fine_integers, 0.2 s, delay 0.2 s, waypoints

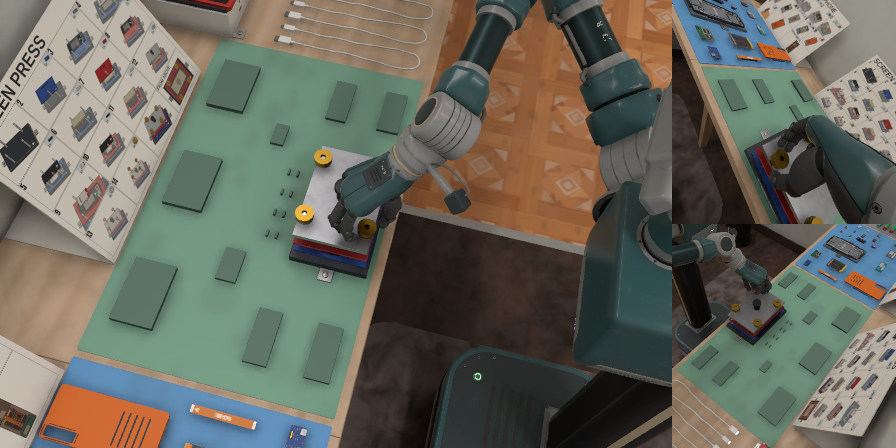R 425 -42 89, 0 -1 -100, 84 54 0, 37, tips 15 21 124, 23 73 125, 6 73 125, -10 41 66, -21 40 59. Base. Camera 351 498 1051, 11 -48 -87, -97 -26 2
42485,-4191,8934,15082,27507,-125,3725,1504,2059,12423,2330,7299,12529,621,7270,12527,-955,4073,6602,-2100,3954,5903,0,0,0

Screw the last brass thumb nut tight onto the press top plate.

42560,-4128,8891,15411,27444,-61,2280,1504,3059,12423,2330,6299,12529,621,6770,12527,-957,4072,6605,-2169,3959,5863,29,4,1
